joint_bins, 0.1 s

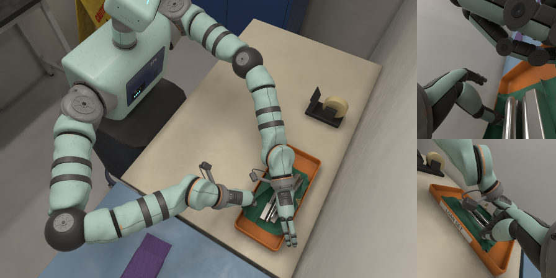R joints 80 74 -70 114 64 -40 73, 585 -143 58, 13 34 -93, 91 32 25, 0, tips 9 40 104, 15 39 104, 1 43 108. L joints 110 12 -111 45 50 1 58, 717 -159 48, 44 -29 -85, -44 75 -49, 81, tips 15 11 102, 18 -87 105, 4 -89 106. Torso joints 150. Base. Camera 654 -457 883, -28 44 -85, 85 52 -1

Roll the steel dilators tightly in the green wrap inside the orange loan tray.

128 128 128 128 128 128 128 0 128 128 128 128 128 128 128 128 128 128 128 128 128 128 128 128 255 128 127 128 128 128 128 128 128 128 128 128 128 128
